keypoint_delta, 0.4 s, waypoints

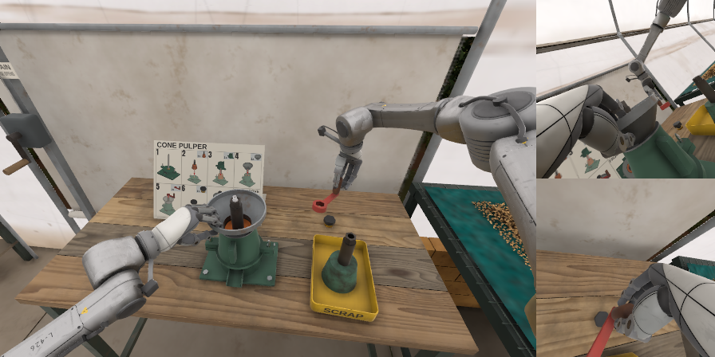R 240 496 658, -24 93 -27, 61 36 71, 19, tips 16 33 134, 25 68 136, 6 68 135, -11 63 132. L -137 470 428, 52 68 51, -49 73 -48, 1, tips 17 -43 133, 25 -61 135, 5 -61 134, -12 -64 131. Base. Head -9 36. Camera 1537, 0 58 81, 100 0 0

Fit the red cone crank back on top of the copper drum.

R500499500509505510490494489t497515495i499490497m500495498r500500500 L500500500484524484516476515t497518501i500483501m501483501r501484500 B500500500
